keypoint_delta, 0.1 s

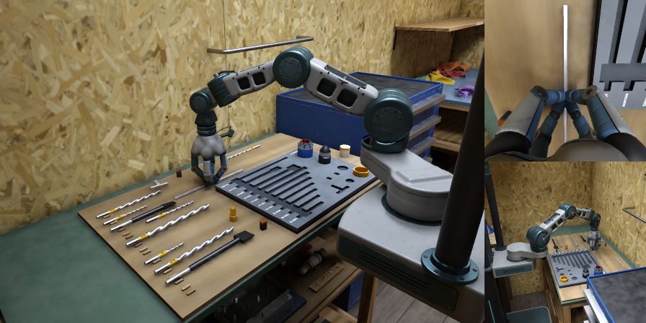R -120 536 1037, 0 100 0, -5 0 -100, 3, tips 0 -11 157, 11 0 157, 0 11 157, -11 0 157. Base. Camera 567, -1 42 91, 100 3 0

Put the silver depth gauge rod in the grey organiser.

R503485501500500496500500505t500508496i489500494m500490495r510500495 B500500500
